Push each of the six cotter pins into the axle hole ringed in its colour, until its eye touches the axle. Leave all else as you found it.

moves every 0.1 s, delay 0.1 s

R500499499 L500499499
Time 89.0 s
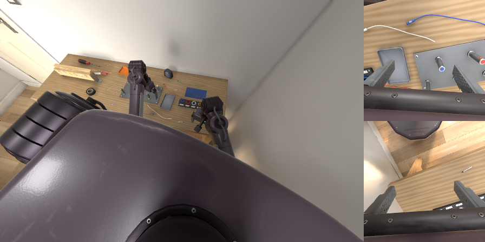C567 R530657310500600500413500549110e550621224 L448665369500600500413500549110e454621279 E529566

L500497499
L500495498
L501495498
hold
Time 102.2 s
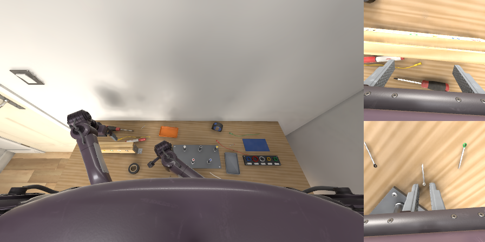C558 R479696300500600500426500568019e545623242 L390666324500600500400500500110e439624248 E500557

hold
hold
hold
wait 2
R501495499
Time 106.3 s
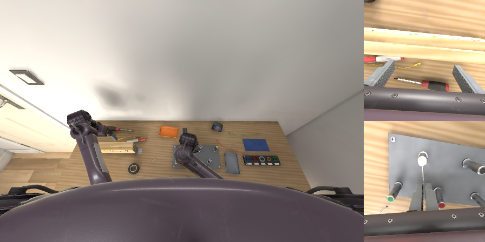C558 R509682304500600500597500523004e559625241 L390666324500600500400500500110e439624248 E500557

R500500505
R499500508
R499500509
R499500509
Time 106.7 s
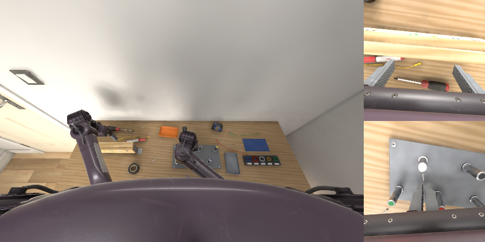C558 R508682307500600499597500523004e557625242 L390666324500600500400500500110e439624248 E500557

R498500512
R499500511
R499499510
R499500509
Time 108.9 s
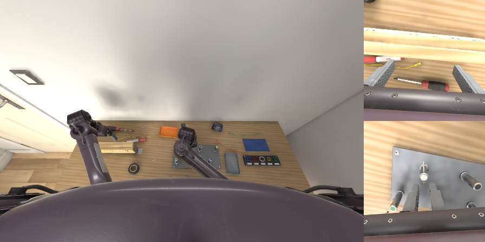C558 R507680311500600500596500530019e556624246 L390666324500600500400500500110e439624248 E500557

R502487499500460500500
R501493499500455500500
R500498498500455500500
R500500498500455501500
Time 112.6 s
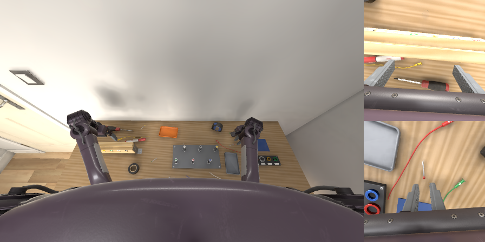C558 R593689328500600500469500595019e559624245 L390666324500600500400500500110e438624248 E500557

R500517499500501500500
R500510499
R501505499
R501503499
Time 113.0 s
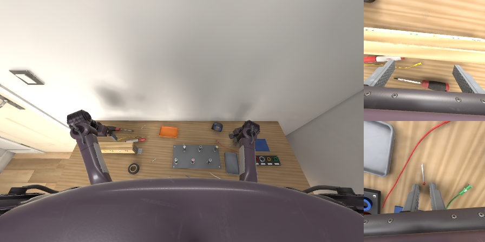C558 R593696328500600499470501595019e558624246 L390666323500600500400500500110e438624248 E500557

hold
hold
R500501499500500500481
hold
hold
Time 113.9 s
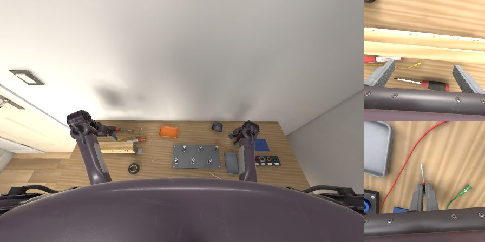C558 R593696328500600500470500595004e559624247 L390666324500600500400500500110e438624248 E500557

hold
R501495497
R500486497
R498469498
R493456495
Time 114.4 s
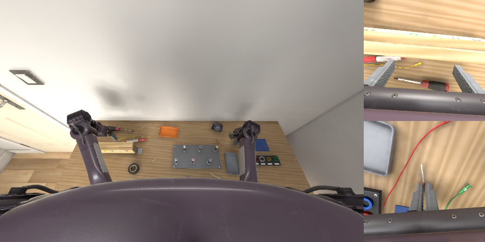C558 R593694328500600500470500595004e559624245 L390666323500600500400500500110e438624248 E500557

R478456484
R462464473500497501500
R451479467500487501500
R446492464499476500500
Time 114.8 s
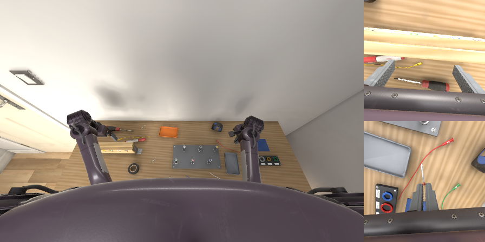C558 R583676322500600501468499595004e560625234 L390666323500600500400500500110e438624248 E500557

R444498463499465500500e497493459
R444500464499457501500
R444500464500455501500
R445500463500454501500
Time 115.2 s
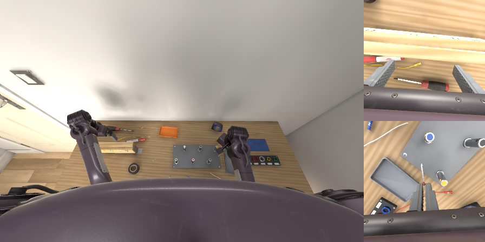C558 R559674306501600500427501568004e560622216 L390667324500600500400500500110e438624248 E500557

R445500463500453501500
R445500464500454501500
R446500464500454501500
R450500467499454501500
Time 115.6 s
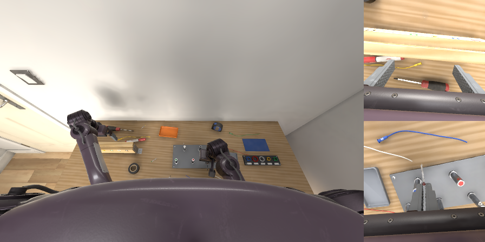C558 R534674291501600500400501504004e571618208 L390667324500600500400500500110e438624249 E500557

R465500477499454501500
R482500487500453501500
R493500494500454501500
R498500498500454500500
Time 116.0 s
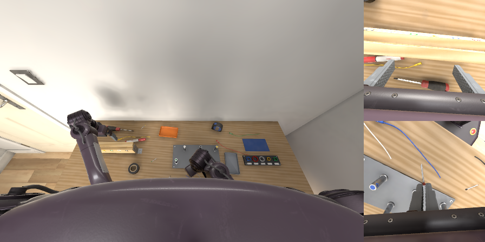C558 R519674281500600500422500438004e576618210 L390667324500600500400500500110e438624248 E500557

R500500499500455500500
R501500499500455500500
R501500499500455500500
R501500499500455500500
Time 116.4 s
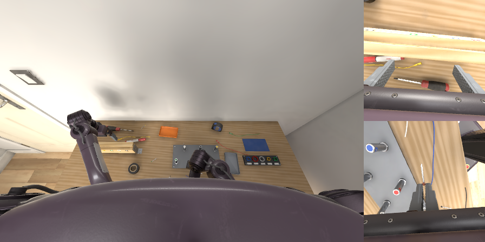C558 R518674280500600500481500402004e571619209 L390667324500600500400500500110e438624248 E500557

R501500499500454500500
R501500499500454500500
R501500499500455500500
R501500499500455500500
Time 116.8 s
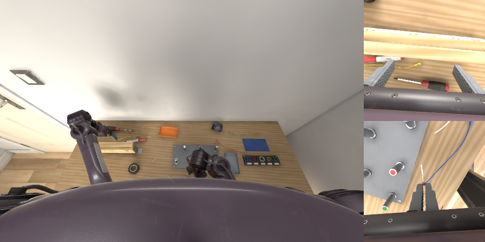C558 R518674280500600500550500413004e565619209 L390667324500600500400500500110e438624248 E500557

R501502499500455500500
R500507499500456500500
R501515500500461500500
R501520500500468501500
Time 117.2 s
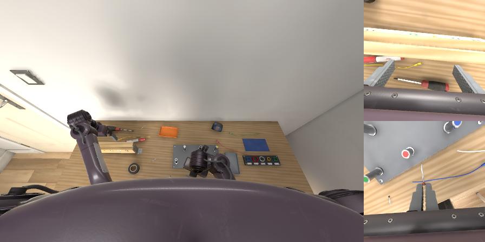C558 R518676280500600500594499465004e561620211 L390667324500600500400500500110e438624248 E500557

R502515501500481501500
R501506503500493500500
R500501502
R500500501
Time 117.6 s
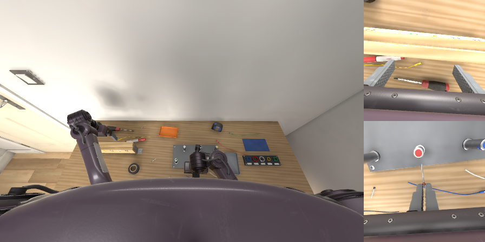C558 R518682281500600500600500497004e566622217 L390666324500600500400500500110e438624248 E500557

hold
hold
R501499500500500501500
hold
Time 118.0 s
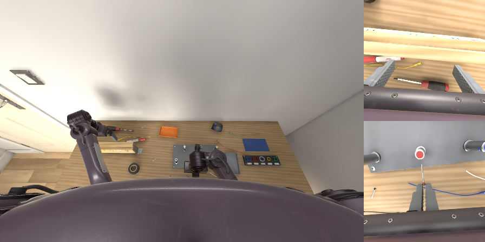C558 R518682282500600500600500496004e566622217 L390667324500600500400500500110e438624248 E500557

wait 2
R501500499
R501500500
R501500502
R501500503
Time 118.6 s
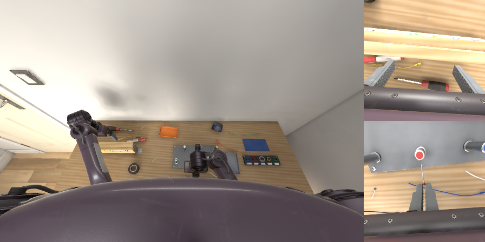C558 R518682282500600500600500496004e566622217 L390667324500600500400500500110e438624248 E500557

R500500502
R500500502
R501500502
R501500501
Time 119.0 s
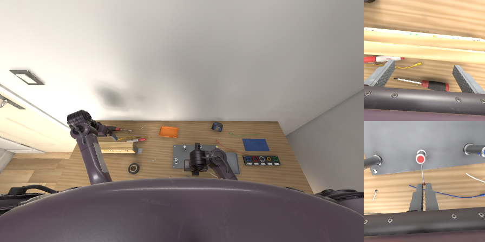C558 R518682284500600500600500496004e565622218 L390667324500600500400500500110e438624248 E500557

hold
hold
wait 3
R501501498
hold
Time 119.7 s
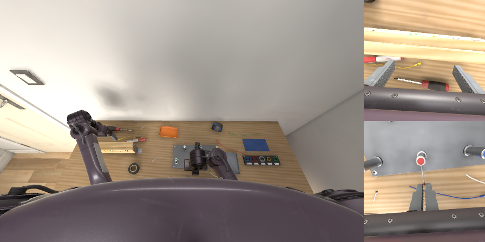C558 R518682284500600500600500496004e564622218 L390667324500600500400500500110e438624248 E500557

R501500499
hold
hold
R501499502
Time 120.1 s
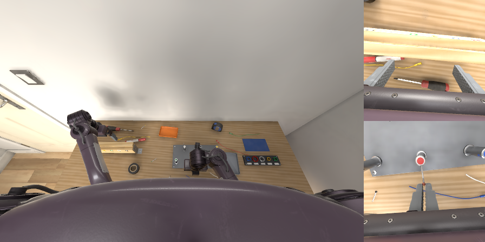C558 R518682284500600500600500496004e565622218 L390667324500600500400500500110e438624248 E500557

R501499505
R501499508
R501499510
R500499510
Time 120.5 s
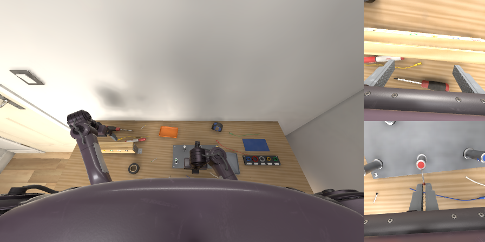C558 R518682286500600499600500496004e563623219 L390667324500600500400500500110e438624248 E500557

R501499511
R501500510
R501500509
R501500507
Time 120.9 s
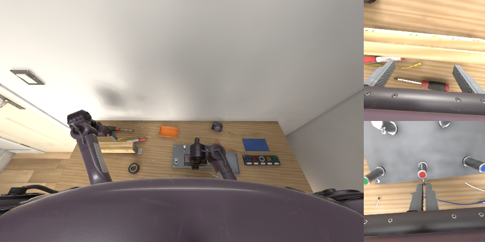C558 R518682291500600499600500497004e559623222 L390667324500600500400500500110e438624249 E500557

R501500506
hold
hold
hold
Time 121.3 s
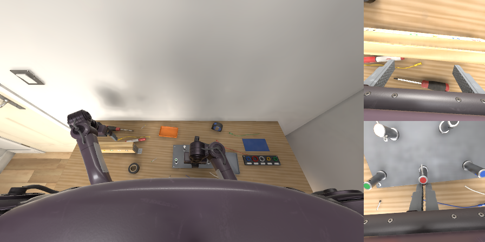C558 R518682293500600499600500496004e558624223 L390667324500600500400500500110e438624249 E500557

R501500500
R501500499501500500515
hold
hold
hold
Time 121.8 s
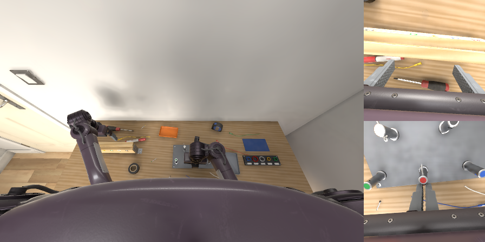C558 R518682292500600500600500496010e559624223 L390667324500600500400500500110e438624248 E500557

L502499500500500500460
R500499496 L506498504501503500460
R501497495 L513498512503506500460
R506489496 L527498526507512500500
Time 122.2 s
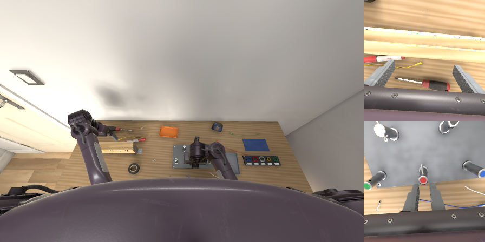C558 R518682292500600500600500496019e560623223 L391666325500600500400500502110e439624249 E500557

R515481499502500500500e484496481 L540499538509519499500
R532477504505500500500e495494477 L547499544510522498460
R549478509507500500500e500493478 L549498545511522497460
R558486512508500500500e508495485 L550499546511522496460
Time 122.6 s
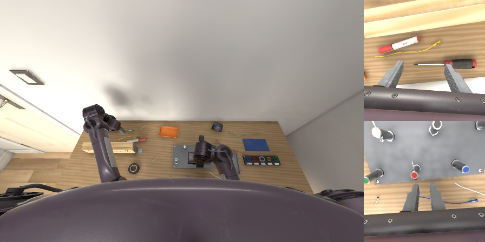C558 R526675292500600503600500496019e556622215 L406666340504599512404500528070e445623253 E500557

R560495512509500500500e522496489 L548503545510522495463
R560499513509500500500e532496490 L545515542509521495500
R560499513509500499500e535494492 L540527536508518495500
R558499512509500499500e542492495 L525535522505512496500
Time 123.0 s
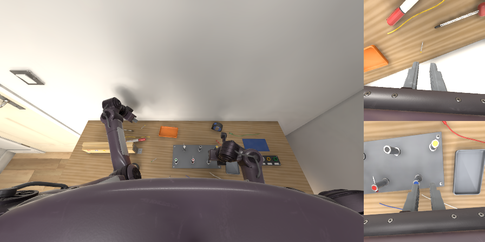C558 R551671298499599516600501497019e562619208 L427670360517596523419500558019e451619264 E500557

R553498511509500500500 L511537508503505498500
R538498508507500500500 L502528500
R521499503 L499516498
R509499501 L498507498500500500500
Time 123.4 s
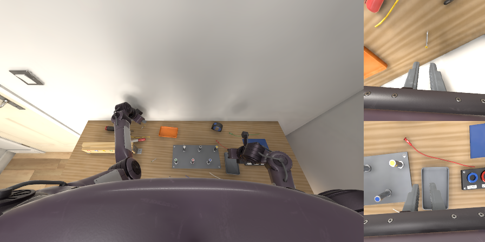C558 R573671303500596528600501497019e578615205 L434684367523594525426500567019e450618268 E500557

R501499500501500500500
hold
hold
hold
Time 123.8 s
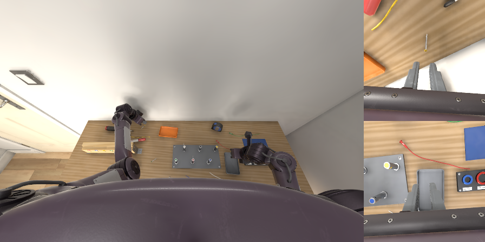C558 R576671303500596530600501497019e580614205 L434686367523594525426500567019e449618268 E500557

hold
R499500499 L499499499
L498500499
R499499499
hold
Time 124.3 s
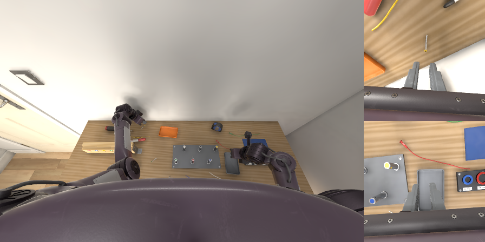C558 R576671303500596530600501497019e580614205 L434686367523594525426500567019e449618268 E500557

hold
hold
L500502499500498500500
R499500499 L500507499500496500500
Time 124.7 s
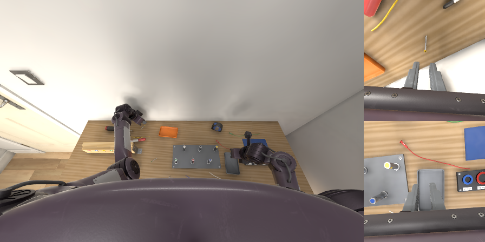C558 R575671303500596530600501497019e580614205 L434686367523594525426500567019e449618269 E500557

L499515499500497500500
L499520500501498500500
L499516500501498500500
L500509499500499500500
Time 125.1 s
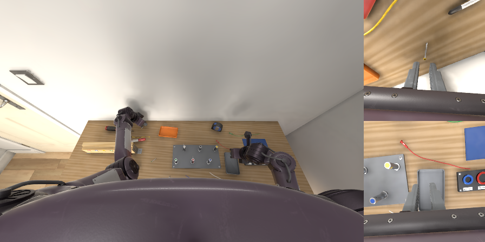C558 R575671303500596530600501497019e580614205 L434693367522594526423500563019e448617269 E500557

L500504499
L500503499
L500501499
hold
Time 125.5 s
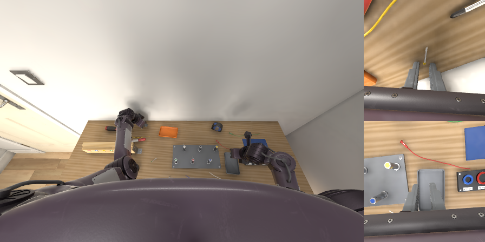C558 R575671303500596530600501497019e580614205 L434696367521594526422500563019e447617270 E500557

hold
L500500499500500500481
hold
hold
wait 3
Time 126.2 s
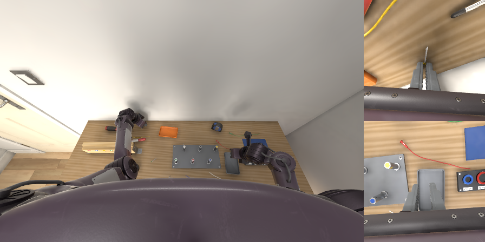C558 R575671303500596530600501497019e580614205 L434696367521594526422500563005e447617270 E500557

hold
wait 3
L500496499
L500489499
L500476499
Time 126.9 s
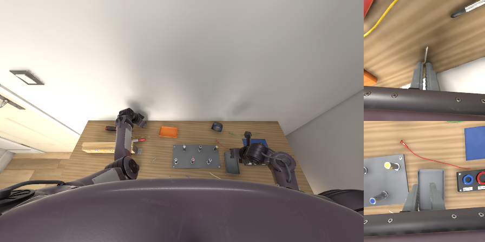C558 R575671303500596529600501497019e580614205 L434694367521594526422500563004e447617269 E500557

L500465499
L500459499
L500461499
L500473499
